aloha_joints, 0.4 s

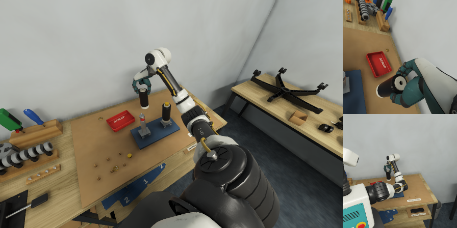R joints 43 45 92 62 -96 -20, 546 -429 240, -1 1 -100, 88 47 0, 43, tips 16 16 124, 24 74 125, 6 74 125, -10 42 56, -22 42 51. Torso joints 287. Base. Head -51 42. Camera 84 -71 648, 40 -57 -71, -78 -62 6
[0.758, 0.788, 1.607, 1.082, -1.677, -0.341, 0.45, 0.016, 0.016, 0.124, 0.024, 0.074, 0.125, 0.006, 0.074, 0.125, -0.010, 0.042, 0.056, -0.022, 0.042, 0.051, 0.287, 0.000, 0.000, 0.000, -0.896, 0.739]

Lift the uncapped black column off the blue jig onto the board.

[0.603, 0.722, 1.541, 0.911, -1.453, -0.298, 0.30, 0.017, 0.040, 0.119, 0.023, 0.062, 0.123, 0.006, 0.063, 0.122, -0.010, 0.042, 0.056, -0.021, 0.041, 0.052, 0.287, 0.000, 0.000, 0.000, -0.896, 0.739]
